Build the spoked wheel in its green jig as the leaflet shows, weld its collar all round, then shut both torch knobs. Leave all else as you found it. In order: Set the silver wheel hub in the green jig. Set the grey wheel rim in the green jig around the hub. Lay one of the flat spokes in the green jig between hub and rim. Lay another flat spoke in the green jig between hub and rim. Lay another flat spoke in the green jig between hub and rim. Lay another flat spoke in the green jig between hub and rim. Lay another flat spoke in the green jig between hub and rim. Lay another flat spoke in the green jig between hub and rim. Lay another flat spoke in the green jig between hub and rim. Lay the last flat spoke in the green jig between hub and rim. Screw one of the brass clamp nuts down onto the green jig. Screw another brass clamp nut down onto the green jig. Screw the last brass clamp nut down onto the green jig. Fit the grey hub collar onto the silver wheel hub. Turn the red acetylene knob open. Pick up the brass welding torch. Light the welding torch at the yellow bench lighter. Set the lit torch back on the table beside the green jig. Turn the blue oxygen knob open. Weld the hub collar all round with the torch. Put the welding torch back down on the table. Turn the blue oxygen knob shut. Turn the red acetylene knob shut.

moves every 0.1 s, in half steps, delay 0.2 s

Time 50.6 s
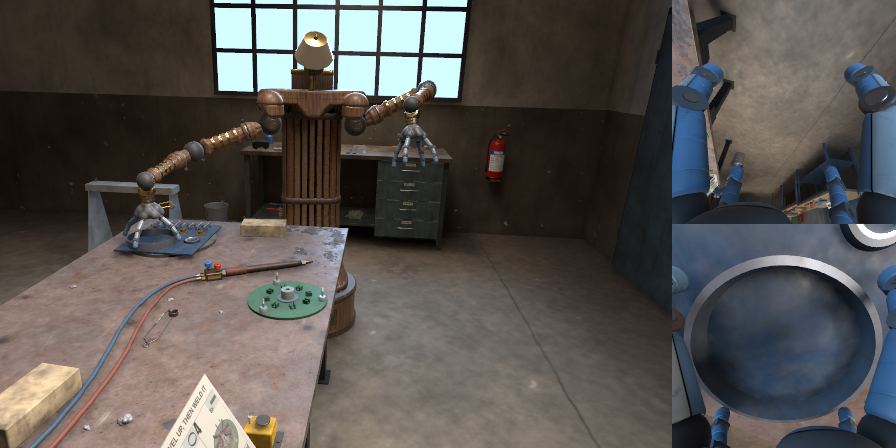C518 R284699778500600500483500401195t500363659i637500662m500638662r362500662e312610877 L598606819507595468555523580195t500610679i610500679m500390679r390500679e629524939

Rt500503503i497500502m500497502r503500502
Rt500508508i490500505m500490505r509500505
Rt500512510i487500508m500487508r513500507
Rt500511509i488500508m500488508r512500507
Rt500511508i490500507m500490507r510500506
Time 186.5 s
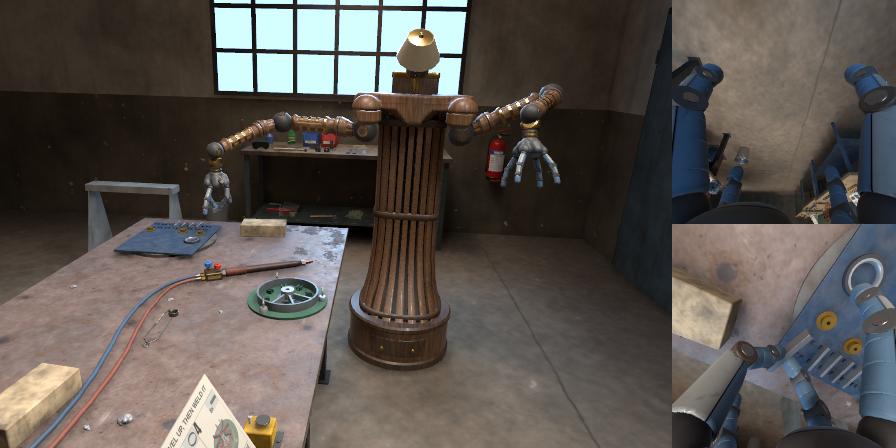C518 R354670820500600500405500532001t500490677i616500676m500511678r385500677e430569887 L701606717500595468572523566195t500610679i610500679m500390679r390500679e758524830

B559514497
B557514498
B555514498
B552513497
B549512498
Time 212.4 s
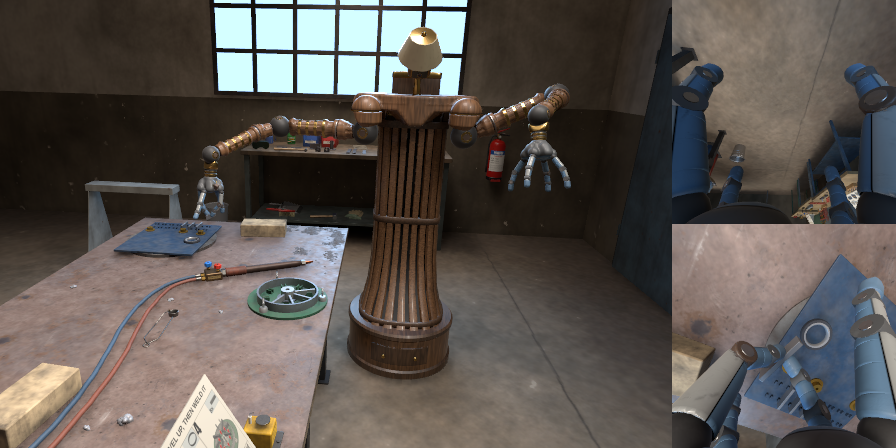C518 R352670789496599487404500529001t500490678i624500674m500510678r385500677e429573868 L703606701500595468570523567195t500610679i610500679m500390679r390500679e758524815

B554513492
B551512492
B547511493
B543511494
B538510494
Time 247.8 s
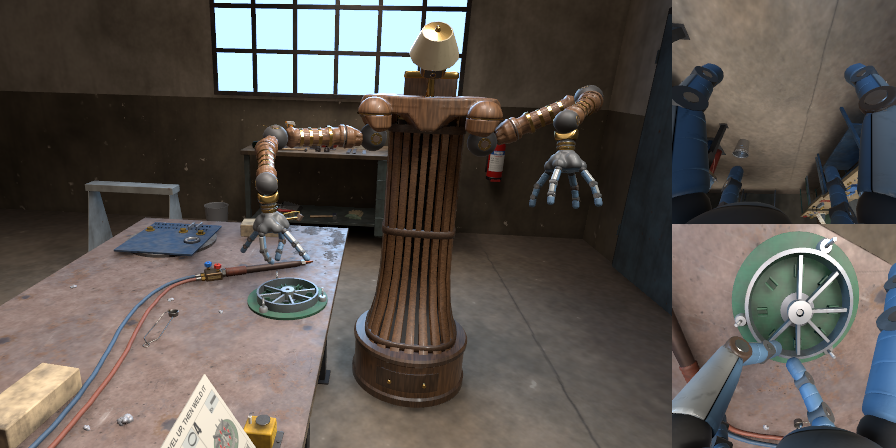C518 R447670656509599495452500412016t500482679i645500658m500518679r354500658e436572762 L701607646499595468573523564195t500610679i610500679m500390679r390500679e761523755

B460490510
B453489512
B448488514
B443487515
B439485516
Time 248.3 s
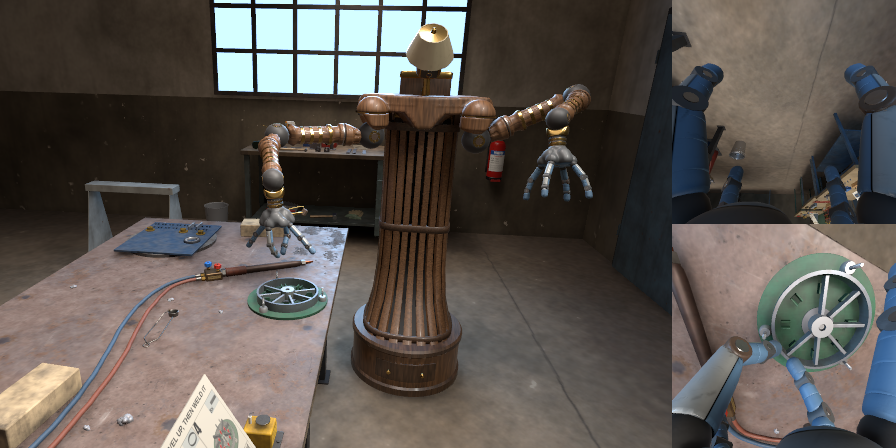C518 R451670672509599495455500411016t500482679i645500658m500518679r354500658e436572775 L705606671500595468571523567195t500610679i610500679m500390679r390500679e762523778

B436484517
B434484517
L499498502 B433484517
B434484518
B435484518
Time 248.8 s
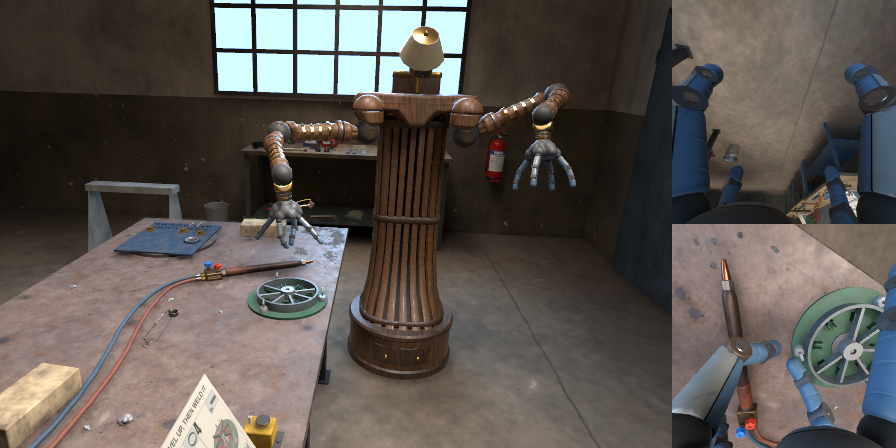C518 R456670698509599496461499408016t500482679i645500658m500518679r354500658e435572799 L711606714502595468567523571195t500610679i610500679m500390679r390500679e760523822

B437484517
B441485515
B445487514
B450488513
B457490512
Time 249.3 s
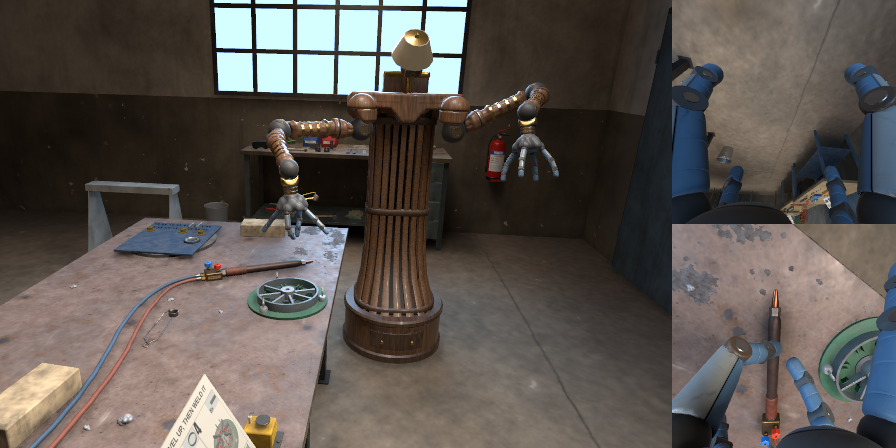C518 R460670724510599496467499406016t500482679i645500658m500518679r354500658e433573824 L713606756504595468562523575195t500610679i610500679m500390679r390500679e755523868

B464491510
B471493508
B479495505
B487497503
hold
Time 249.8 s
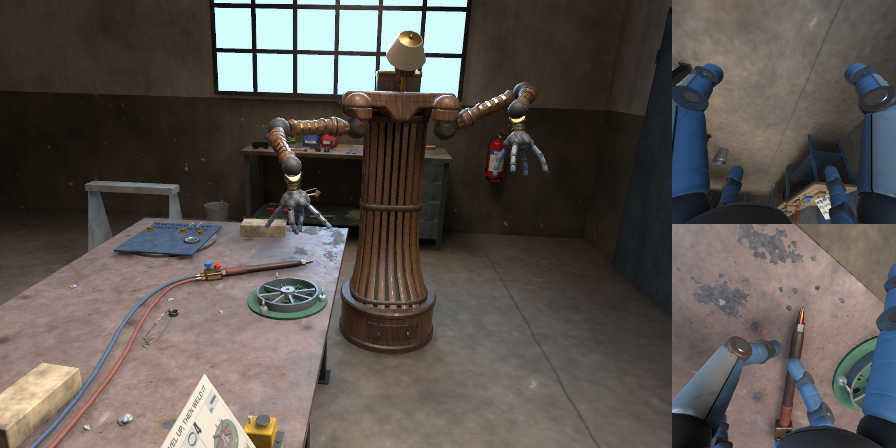C518 R462670741510599496471499404016t500482679i645500658m500518679r354500658e430573841 L713606782505595468559523577195t500610679i610500679m500390679r390500679e750523900

B496493501
B491482502
B484470504
B479461506
B474453506
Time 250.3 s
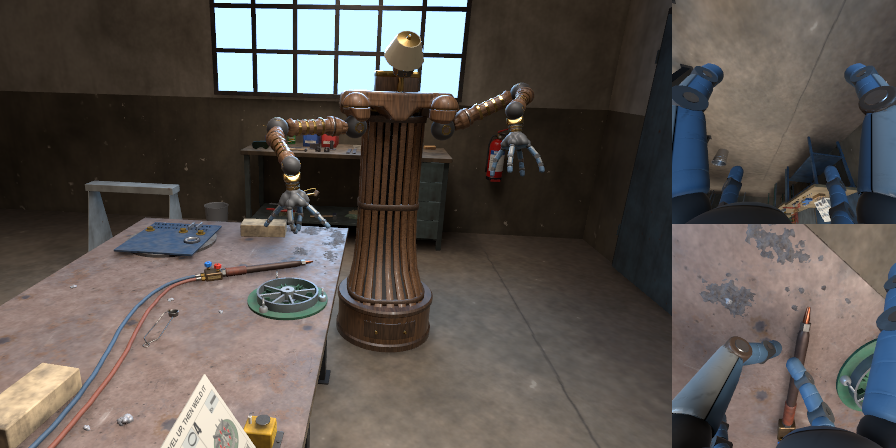C518 R459670742509600497471500404016t500482679i645500658m500518679r354500658e427573843 L710607786505595469558523578195t500610679i610500679m500390679r390500679e746523904

B471448507
B471446507
R504500498 B472447507
B474451507
B478458506
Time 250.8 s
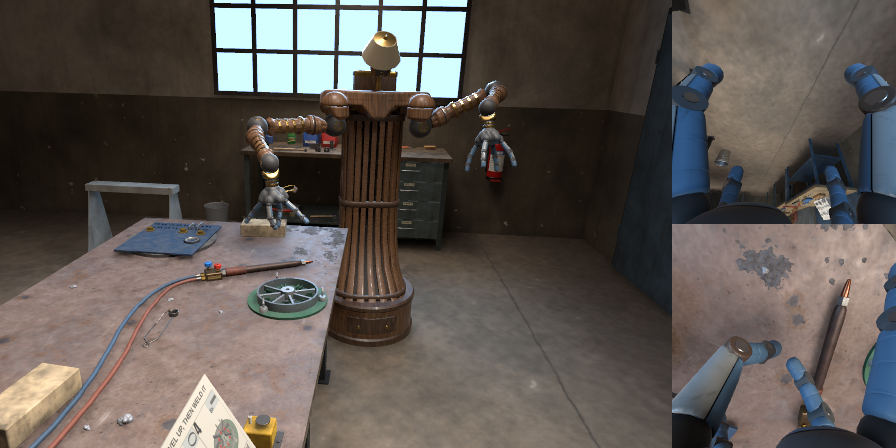C518 R434670754510599497474499404016t500482679i645500658m500518679r354500658e402572852 L684606804506595468556523579195t500610679i610500679m500390679r390500679e720523921

B482466504
B487476503
B493488502
hold
hold
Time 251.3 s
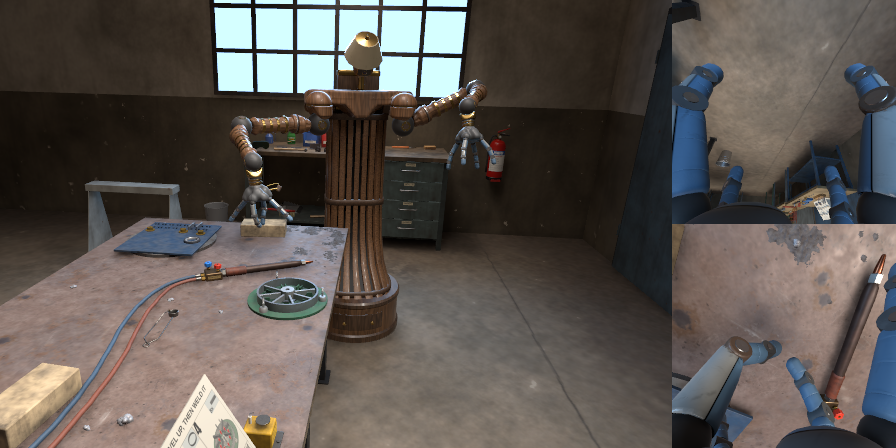C518 R417670761510599497476499403016t500482679i645500658m500518679r354500658e381573859 L666606815507594468555523580195t500610679i610500679m500390679r390500679e697523934

hold
hold
hold
hold
hold
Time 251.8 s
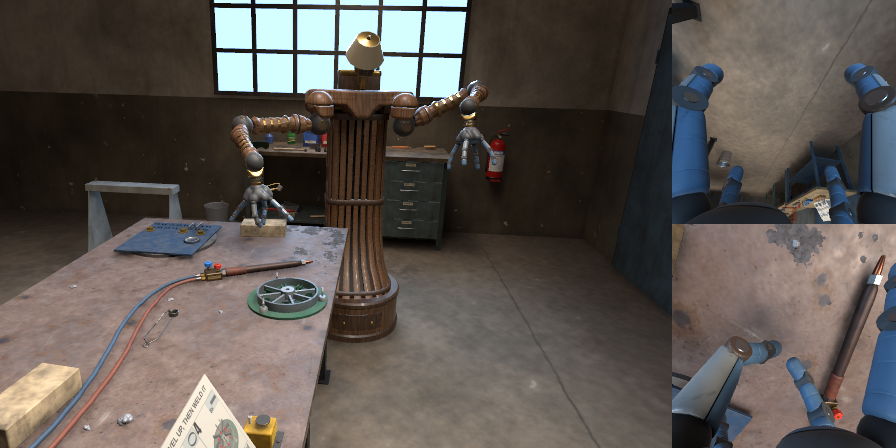C518 R418670760510599497476500403016t500482679i645500658m500518679r354500658e381573859 L667606815507595468555523580195t500610679i610500679m500390679r390500679e698523934

hold
hold
R499498504
R483500514500506500500
R464500527500514500500
